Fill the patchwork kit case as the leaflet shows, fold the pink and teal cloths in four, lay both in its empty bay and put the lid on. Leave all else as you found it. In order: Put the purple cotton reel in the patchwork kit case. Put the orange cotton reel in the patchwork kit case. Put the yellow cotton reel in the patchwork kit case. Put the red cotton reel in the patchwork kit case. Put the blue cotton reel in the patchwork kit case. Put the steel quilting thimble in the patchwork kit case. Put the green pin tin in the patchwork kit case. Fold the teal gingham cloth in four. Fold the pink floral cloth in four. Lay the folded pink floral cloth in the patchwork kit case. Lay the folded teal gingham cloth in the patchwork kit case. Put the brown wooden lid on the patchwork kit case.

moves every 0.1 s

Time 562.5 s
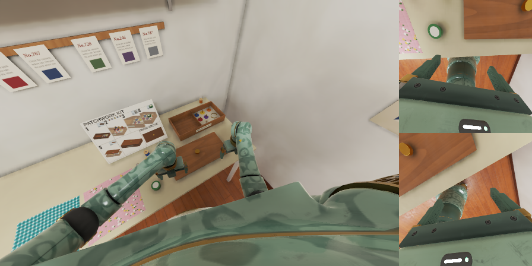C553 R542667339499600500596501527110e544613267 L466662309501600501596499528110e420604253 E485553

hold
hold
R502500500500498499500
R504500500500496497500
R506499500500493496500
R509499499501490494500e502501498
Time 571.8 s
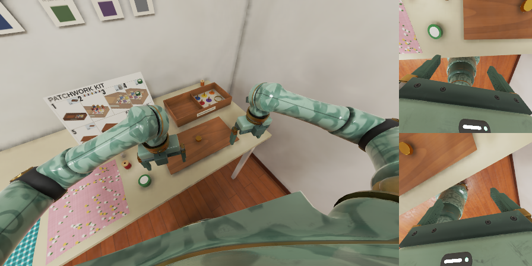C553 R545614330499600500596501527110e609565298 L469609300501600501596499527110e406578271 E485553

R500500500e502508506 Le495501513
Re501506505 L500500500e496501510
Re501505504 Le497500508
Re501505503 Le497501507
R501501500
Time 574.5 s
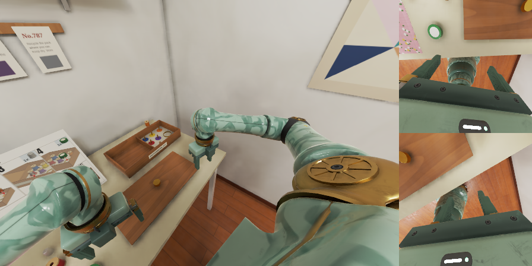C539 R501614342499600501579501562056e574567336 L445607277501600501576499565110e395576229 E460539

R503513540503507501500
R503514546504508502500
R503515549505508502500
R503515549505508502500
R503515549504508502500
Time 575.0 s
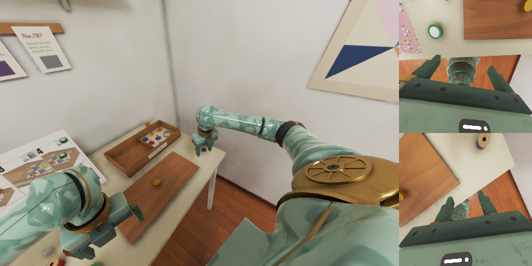C539 R503622366496600507586500550056e572570335 L445607277501600501576499565110e395576229 E460539

R503515550504508502500
R503515550505508502500
R503514549505508502500
R502513544505507502500
R502510537504506502500
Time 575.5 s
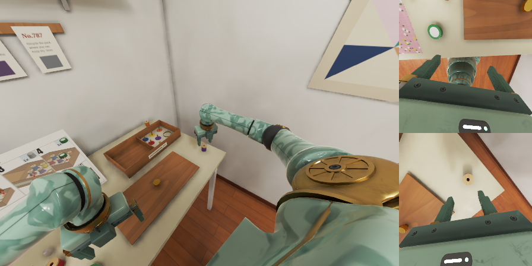C539 R504630391495599513592500538056e563574336 L445607277500600501576499565110e395576229 E460539

R502507526503504501500
R501504516503503501500
R500501508
R500500503501500500500
hold
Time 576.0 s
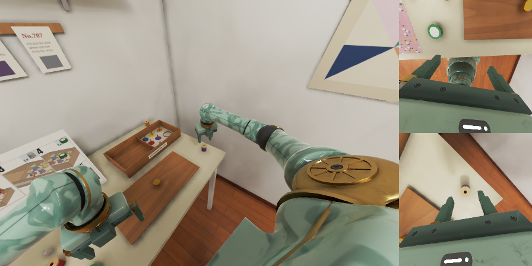C539 R505631397494599516594500535056e559575337 L445607277501600501576499565110e395576229 E460539

hold
R500499499
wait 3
R499503500
R499509501
R499517502
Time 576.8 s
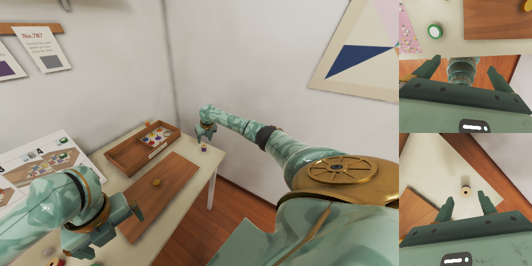C539 R504633397494598516594500535056e558576337 L445607277501600501576499565110e395576229 E460539

R500522502
R499524501
R500522500
R500517499
R500512500
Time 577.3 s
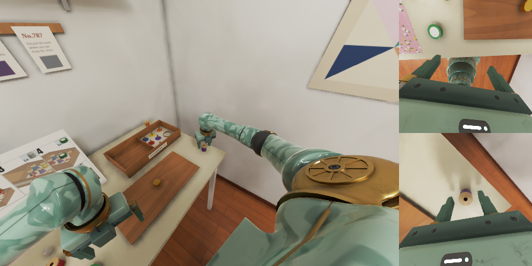C539 R504644398494599516594500535056e555580335 L445607277501600501576499565110e395576229 E460539

R500506500
hold
hold
hold
hold
R500499499500500500469
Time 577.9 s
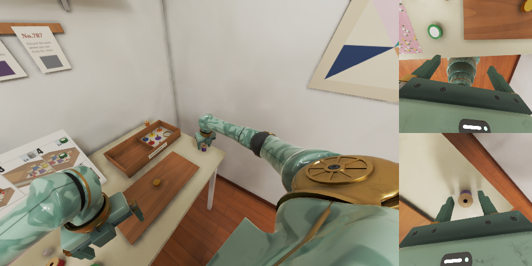C539 R504646398494598516594500535056e554581335 L445607277501600501576499565110e395576229 E460539

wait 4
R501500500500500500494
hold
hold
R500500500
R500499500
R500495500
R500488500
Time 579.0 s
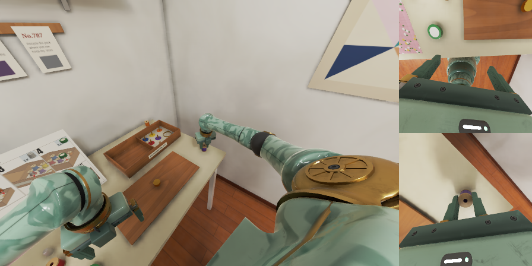C539 R504645398494599516594500535030e554580335 L445607277501600501576499565110e395576229 E460539

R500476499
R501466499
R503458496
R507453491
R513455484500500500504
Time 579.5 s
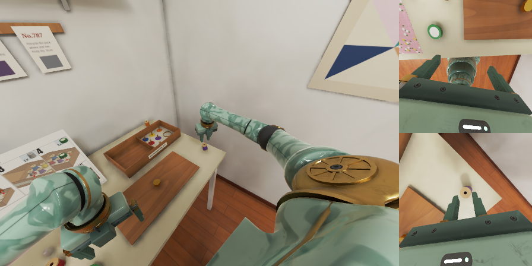C539 R505628396494598517594500535024e561574337 L445607277501600500576499565110e395576229 E460539

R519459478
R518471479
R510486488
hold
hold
